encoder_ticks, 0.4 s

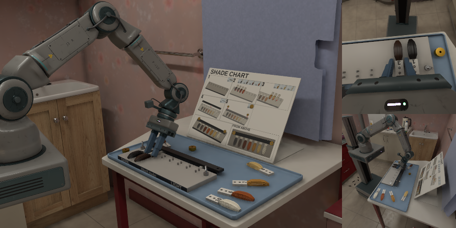R joints -19 57 -22 92 16 68 -18, 492 23 40, -55 -8 -83, -15 99 1, 30. Torso joints 541. Base. Camera -50 -1037 510, 49 83 -27, 85 -52 -5
1830,2700,1801,3093,2226,2827,1847,30,541,0,0,2048

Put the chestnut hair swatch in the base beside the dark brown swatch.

1824,2667,1796,3103,2214,2844,1848,30,541,0,0,2048
